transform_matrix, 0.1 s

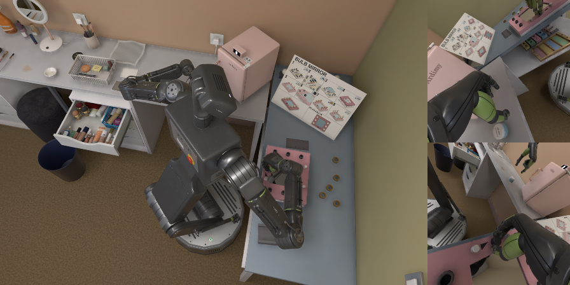R 292 -150 60, 2 6 -100, 0 100 6, 17, tips 15 30 124, 24 61 125, 6 63 125, -10 43 56, -22 42 51. L 253 339 137, -1 0 -100, -78 63 0, 37, tips 15 -12 124, 15 -82 125, 6 -44 74, -9 -41 66, -21 -39 60. Base. Camera -281 -530 1441, 27 41 -87, 84 -55 0
right matrix: -1.000 0.003 0.023 0.292 0.004 0.998 0.058 -0.150 -0.022 0.058 -0.998 0.060; gripper: 0.017; thumb: 0.015 0.030 0.124; index: 0.024 0.061 0.125; middle: 0.006 0.063 0.125; ring: -0.010 0.043 0.056; little: -0.022 0.042 0.051
left matrix: -0.630 -0.777 -0.005 0.253 -0.777 0.630 -0.003 0.339 0.005 0.002 -1.000 0.137; gripper: 0.037; thumb: 0.015 -0.012 0.124; index: 0.015 -0.082 0.125; middle: 0.006 -0.044 0.074; ring: -0.009 -0.041 0.066; little: -0.021 -0.039 0.060
base: 0.000 0.000 0.000

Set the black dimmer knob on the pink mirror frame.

right matrix: -1.000 0.003 0.024 0.293 0.004 0.998 0.057 -0.150 -0.024 0.057 -0.998 0.057; gripper: 0.002; thumb: 0.015 0.042 0.121; index: 0.023 0.057 0.124; middle: 0.006 0.056 0.123; ring: -0.011 0.043 0.056; little: -0.021 0.042 0.051
left matrix: -0.630 -0.776 -0.006 0.254 -0.777 0.630 -0.002 0.339 0.006 0.003 -1.000 0.137; ring: -0.010 -0.041 0.066; little: -0.021 -0.039 0.059
